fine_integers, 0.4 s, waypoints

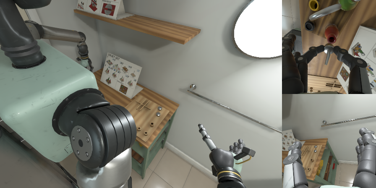R 408 -462 393, 91 35 -21, 30 -92 -25, 126, tips 0 -75 145, 23 74 147, 0 74 147, -23 74 147. L 459 571 179, -4 -1 -100, 99 16 -4, 17, tips 0 18 144, 23 -79 145, 0 -17 146, -23 -77 145. Base. Camera 4 -382 851, 58 45 -68, 64 -76 4
40843,-46161,39284,-21774,-1164,-16779,12610,0,-7531,14509,2303,7366,14673,0,7366,14673,-2303,7366,14673,45898,57108,17941,-20263,-23713,534,1714,0,1823,14418,2303,-7855,14458,0,-1661,14628,-2303,-7739,14503,0,0,0

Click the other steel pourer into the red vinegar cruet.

40858,-46189,39260,-21768,-1148,-16769,12610,0,-7528,14510,2303,7360,14675,0,7360,14675,-2303,7360,14675,45980,58369,17736,-20241,-23682,441,212,0,-661,13228,2303,-7821,14474,0,1940,12526,-2303,-7748,14496,-6,0,3
